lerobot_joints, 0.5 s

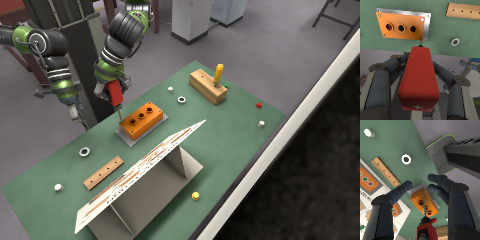R joints -28 -46 139 -33 -70 -121, 235 -203 1026, 0 0 -100, -90 43 0, 32, tips 0 -25 146, 12 24 147, -12 24 146. L joints -44 -4 120 34 -92 145, 285 -82 1077, -17 1 -99, -1 -100 -1, 35, tips 0 26 144, 12 -27 146, -12 -27 146. Torso joints 816. Base. Camera 778 -320 1604, -38 48 -79, 73 68 6
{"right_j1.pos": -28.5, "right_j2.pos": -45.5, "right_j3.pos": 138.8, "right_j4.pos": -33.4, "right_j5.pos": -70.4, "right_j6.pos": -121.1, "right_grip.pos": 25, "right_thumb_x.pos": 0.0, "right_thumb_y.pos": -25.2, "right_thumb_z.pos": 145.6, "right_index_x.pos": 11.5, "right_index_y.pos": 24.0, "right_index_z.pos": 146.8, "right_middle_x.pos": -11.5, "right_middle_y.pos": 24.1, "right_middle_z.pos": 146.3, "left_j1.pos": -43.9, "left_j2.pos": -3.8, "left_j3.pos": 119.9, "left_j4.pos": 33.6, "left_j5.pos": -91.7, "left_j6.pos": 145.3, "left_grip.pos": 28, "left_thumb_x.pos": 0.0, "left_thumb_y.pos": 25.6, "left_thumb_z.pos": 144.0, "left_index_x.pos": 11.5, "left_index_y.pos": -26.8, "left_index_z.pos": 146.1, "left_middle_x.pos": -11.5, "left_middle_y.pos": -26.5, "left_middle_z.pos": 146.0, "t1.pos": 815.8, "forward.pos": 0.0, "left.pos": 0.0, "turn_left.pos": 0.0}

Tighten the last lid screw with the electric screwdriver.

{"right_j1.pos": -28.5, "right_j2.pos": -45.5, "right_j3.pos": 138.8, "right_j4.pos": -33.4, "right_j5.pos": -70.4, "right_j6.pos": -121.1, "right_grip.pos": 26, "right_thumb_x.pos": 0.0, "right_thumb_y.pos": -25.3, "right_thumb_z.pos": 145.5, "right_index_x.pos": 11.5, "right_index_y.pos": 24.1, "right_index_z.pos": 146.8, "right_middle_x.pos": -11.5, "right_middle_y.pos": 24.2, "right_middle_z.pos": 146.3, "left_j1.pos": -43.5, "left_j2.pos": -4.2, "left_j3.pos": 117.6, "left_j4.pos": 34.3, "left_j5.pos": -89.9, "left_j6.pos": 143.4, "left_grip.pos": 16, "left_thumb_x.pos": 0.0, "left_thumb_y.pos": -8.0, "left_thumb_z.pos": 128.5, "left_index_x.pos": 11.5, "left_index_y.pos": 4.2, "left_index_z.pos": 134.1, "left_middle_x.pos": -11.5, "left_middle_y.pos": 3.0, "left_middle_z.pos": 134.3, "t1.pos": 815.9, "forward.pos": 0.1, "left.pos": 0.1, "turn_left.pos": 0.0}
